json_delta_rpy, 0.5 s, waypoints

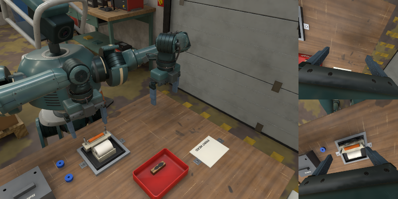R 308 23 109, 1 0 -100, -15 99 0, 100. L 304 323 135, 0 1 -100, -25 97 1, 110. Base. Camera 843 -44 586, -71 39 -59, 49 87 0

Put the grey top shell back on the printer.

{"right": {"position": {"x": 45.6, "y": -101.1, "z": 2.8}, "rotation": {"roll": 0.3, "pitch": 0.4, "yaw": -39.7}, "grip": 0.58}, "left": {"position": {"x": 0.2, "y": -0.6, "z": 0.2}}}
